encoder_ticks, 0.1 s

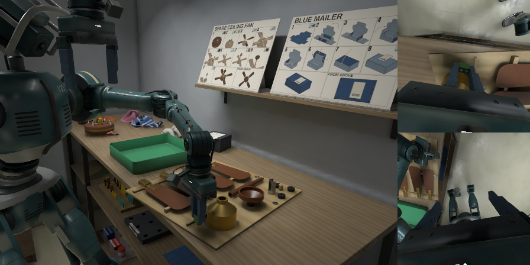R joints 150 20 -119 82 -36 97 -129, 405 -99 423, 0 0 -100, 0 -100 0, 110. L joints 88 12 -100 60 94 -79 100, 572 73 50, 0 0 -100, -80 60 0, 23. Torso joints 352. Base. Camera 847 -564 477, -38 88 -26, 92 40 1
3751,2280,694,2987,1635,3153,577,110,3048,2190,905,2730,3113,1144,3188,23,352,0,0,2048

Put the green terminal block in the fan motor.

3751,2281,694,2989,1635,3151,578,110,3102,2198,920,2748,3144,1095,3193,0,353,0,0,2048
